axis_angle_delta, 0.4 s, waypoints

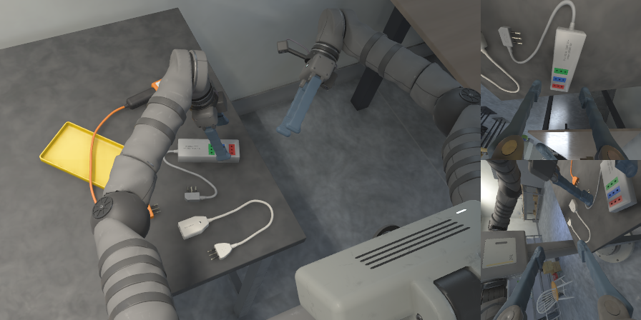R 513 -199 185, -58 69 -43, 46 -16 -87, 72. L 603 -86 75, -12 -32 -94, 93 -36 0, 84. Camera -5 270 1110, 44 -30 -85, -41 -90 11

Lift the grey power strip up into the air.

right position: 0.0 0.0 0.0; rotation: 0.02 -0.50 0.87 0.1
left position: -0.2 -0.7 -5.0; rotation: -0.02 -0.58 -0.81 0.1
